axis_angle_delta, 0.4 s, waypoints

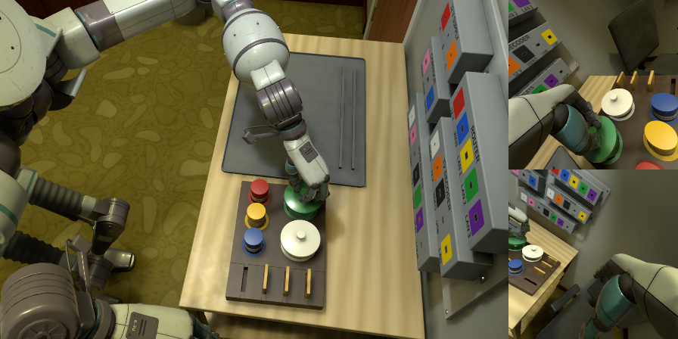R 576 -395 321, 0 0 -100, 100 0 0, 119, tips 21 -14 152, 30 130 154, 6 130 155. L 778 29 112, 0 -2 -100, -79 62 -1, 11, tips 22 -39 153, 34 -67 155, 9 -73 155. Base. Camera 727 -524 1060, -7 54 -84, 99 12 -1

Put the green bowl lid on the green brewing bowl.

right position: 0.0 0.0 0.0
left position: 0.0 0.1 -1.0; rotation: -0.81 -0.45 -0.36 0.9; gripper: 0.0; thumb: -0.1 -0.8 -0.2; index: -0.1 0.2 -0.1; middle: 0.0 0.7 -0.3
base: 0.0 0.0 0.0
